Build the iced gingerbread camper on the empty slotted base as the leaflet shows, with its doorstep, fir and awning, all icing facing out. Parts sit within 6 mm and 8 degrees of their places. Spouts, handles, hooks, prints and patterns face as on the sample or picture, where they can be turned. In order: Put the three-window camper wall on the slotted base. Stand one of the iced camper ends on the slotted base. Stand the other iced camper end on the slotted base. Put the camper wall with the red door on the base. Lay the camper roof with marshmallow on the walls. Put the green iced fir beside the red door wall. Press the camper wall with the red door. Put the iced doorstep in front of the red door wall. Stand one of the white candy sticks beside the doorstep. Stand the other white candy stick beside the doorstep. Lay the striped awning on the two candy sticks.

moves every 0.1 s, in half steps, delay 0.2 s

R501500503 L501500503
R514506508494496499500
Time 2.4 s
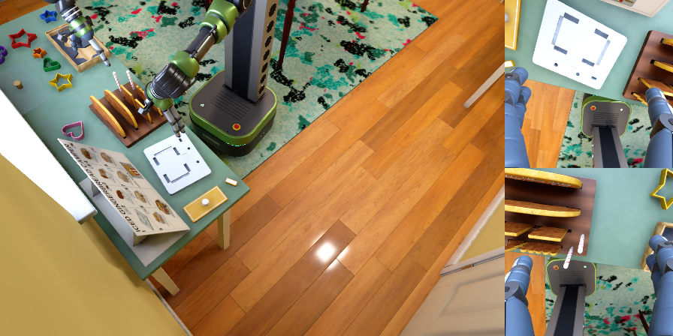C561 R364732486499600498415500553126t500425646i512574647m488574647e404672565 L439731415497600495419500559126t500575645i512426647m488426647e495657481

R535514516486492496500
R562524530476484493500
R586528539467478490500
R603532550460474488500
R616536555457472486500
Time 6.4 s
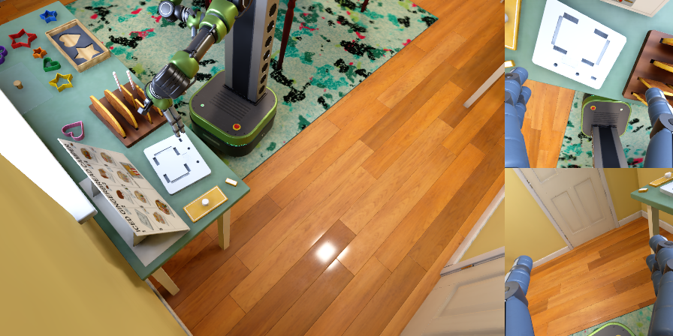C561 R470751536561522424422532447126t500425646i512574647m488574647e449688628 L438731415497600495420500559126t500575645i512426647m488426647e495656481

B505530455
B506536446
B507541439
B508545432
B509548426
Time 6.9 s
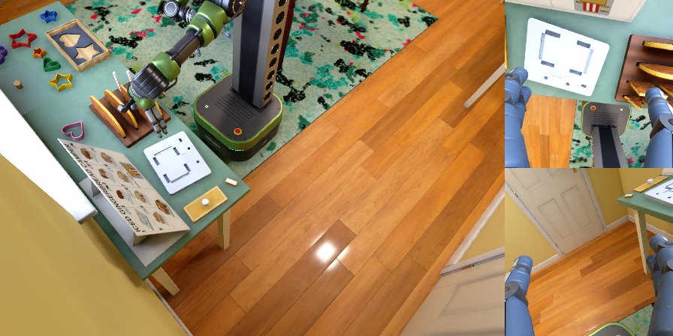C561 R472751531550522416415532458126t500425646i512574647m488574647e463688625 L423731415496600496428500570126t500575645i512426647m488426647e489656472

B510552422
B510554419
B511555417
R503502499 L503502499 B511555416
B511555417
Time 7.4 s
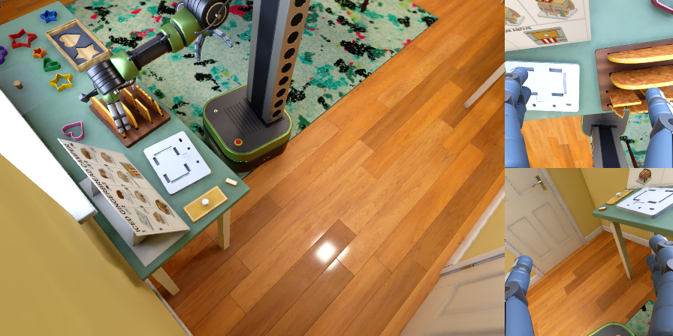C561 R474751520525522406407532482126t500425646i512574647m488574647e490688613 L396731421495600497450500586126t500575645i512426647m488426647e474656459

B510554419
B509552422
B509548426
B509544432
B508540439
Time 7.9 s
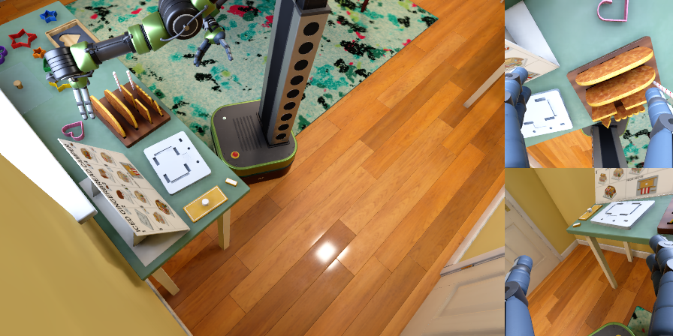C561 R473751507497522403406531510126t500425646i512574647m488574647e514688590 L370731435494600499477500597126t500575645i512426647m488426647e452654450

B505535447
B504529456
B503523466
B502517476
B501509486
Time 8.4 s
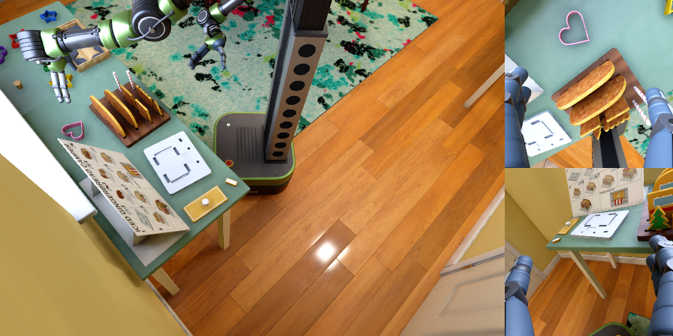C561 R468751499476522405410532530126t500425646i512574647m488574647e527688572 L352731451494600500498500600126t500575645i512426647m488426647e437655447

hold
hold
hold
hold
hold
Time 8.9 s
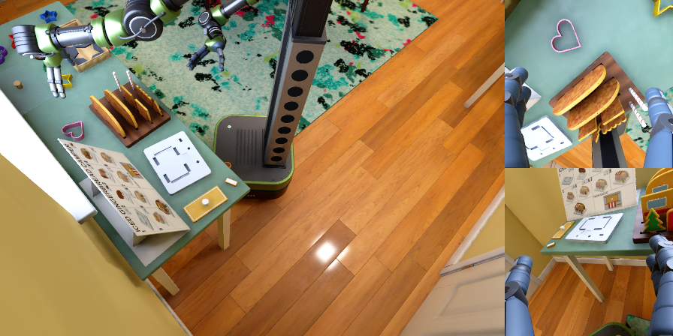C561 R467751498472522407412532534126t500425646i512574647m488574647e529688567 L349731455494600500503500600126t500575645i512426647m488426647e433655447

hold
hold
hold
hold
hold
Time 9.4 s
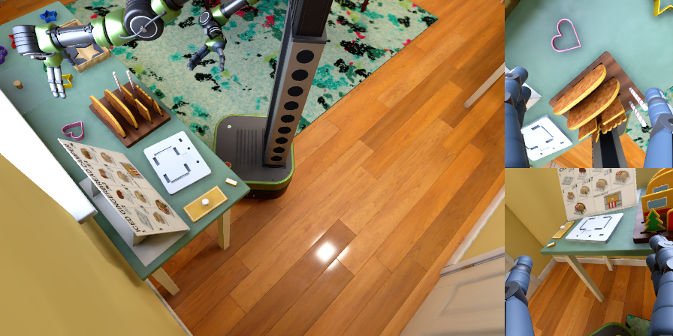C561 R467751497472522407412532534126t500425646i512574647m488574647e529688567 L349731455494600500503500600126t500575645i512426647m488426647e433655447

R498504503
hold
hold
R498502503 L506514494503510507500t500493500i500507500m500507500
L519526488508522514500t500488500i500512500m500512500
L538538479513538524500t500488500i500512500m500512500
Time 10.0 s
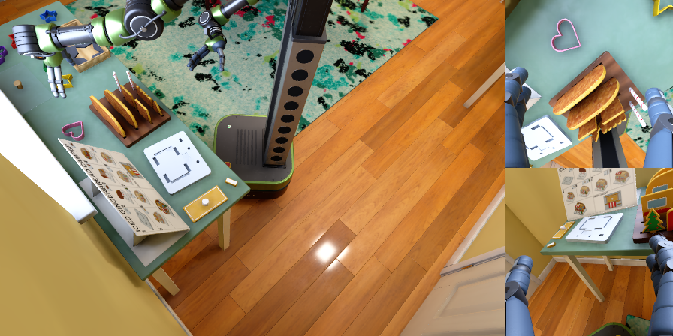C561 R467751498472522407412532534126t500425646i512574647m488574647e529688567 L349731455494600500503500600126t500575645i512426647m488426647e433655447

L552546471516548533500t500489500i500511500m500511500
L564550466519554539500t500489500i500511500m500511500
L573552467518558543500t500489500i500511500m500511500
L579552468520558544500t500489500i500511500m500511500
L581552469519558546500t500489500i500511500m500511500
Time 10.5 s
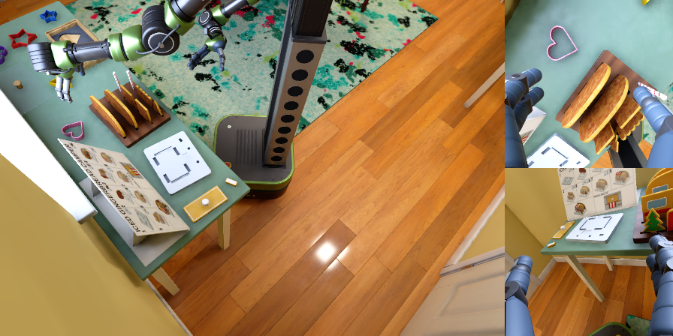C561 R467751498472522407412532534126t500425646i512574647m488574647e529688567 L356737451479597511527495596100t500559646i512442647m488442647e445666443

L578550474518554543500t500489500i500511500m500511500
L571548479516548540500t500489500i500511500m500511500
L548552489511534528500t500489500i500512500m500512500
L526556499506522517500t500489500i500512500m500512500
L509544505t500488500i500512500m500512500
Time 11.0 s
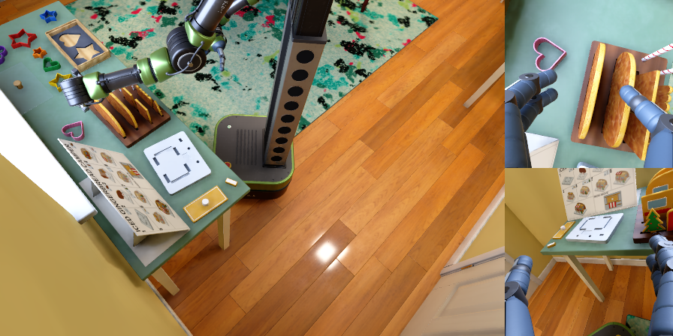C561 R467751498472522407412532534126t500425646i512574647m488574647e529688567 L372746445460585535563497578067t500543646i512458647m488458647e460677439

Lt500497499i500502499m500502499
L498512503500502500500t500489497i500509498m500509498
Lt500498500i500502500m500502500
Lt500489498i500508499m500508499
L497504501500500500500t500499501i500501501m500501501
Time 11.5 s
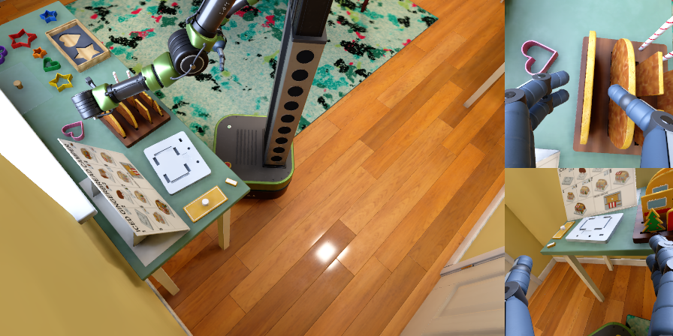C561 R467751498472522407412532534126t500425646i512574647m488574647e529688567 L375753445457580542570500571043t500530645i512470646m488470646e461677438

Lt500494499i500505499m500505499
Lt500503502i500500501m500500501
L495512504t500497501i500504501m500504501
L493528508t500497501i500503501m500503501
L490544513t500495500i500505500m500505500
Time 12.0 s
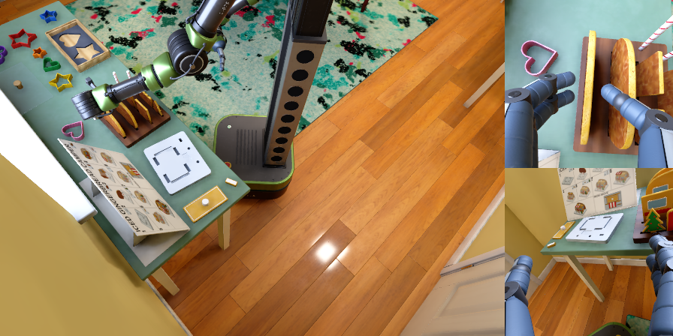C561 R467751498472522407412532534126t500425646i512574647m488574647e529688567 L375753445457580542570500571030t500524645i512477646m488477646e461676437

L487550513t500495500i500506500m500506500
L487550513t500495500i500506500m500506500
L488540509t500495500i500505500m500505500
L491530507t500495500i500506500m500506500
Lt500495500i500506500m500506500
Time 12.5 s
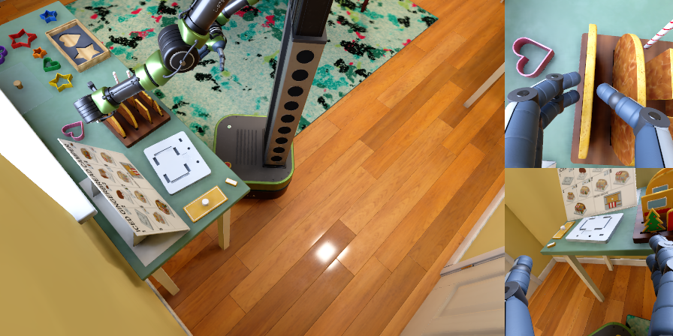C561 R467751498472522407412532534126t500425646i512574647m488574647e529688567 L374761447457580542570500571017t500517646i512483647m488483647e455672436

Lt500495500i500506500m500506500
Lt500499500i500506500m500506500
Lt500495498i500504498m500504498
L496506502t500490495i500507496m500507496
Lt500484493i500510495m500510495
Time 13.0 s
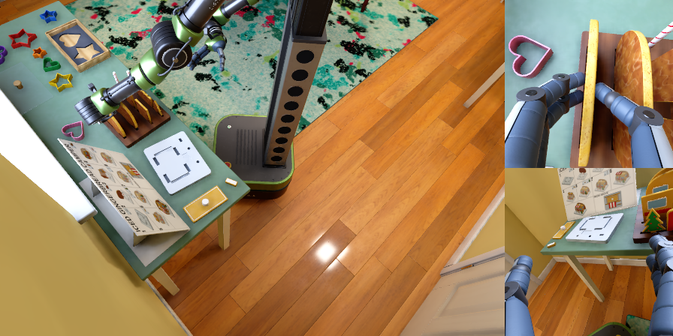C561 R467751498472522407412532534126t500425646i512574647m488574647e529688567 L374763447457580542570500571008t500514646i512489648m488489648e450669435

hold
L496502502t500486494
L496496502
L496488502
L496480502
L497476501
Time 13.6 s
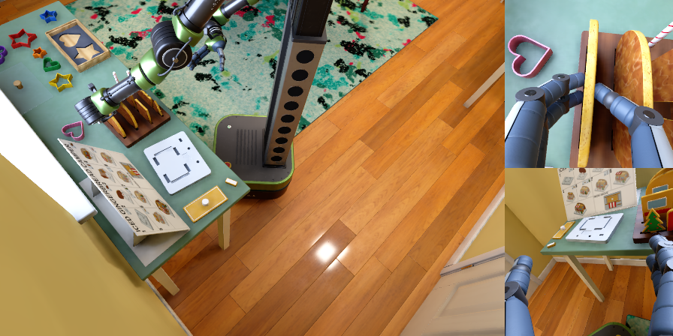C561 R467751498472522407412532534126t500425646i512574647m488574647e529688567 L373763448457580542570500571005t500511645i512489647m488489647e451669435

L497472501
L497476501
hold
hold
hold
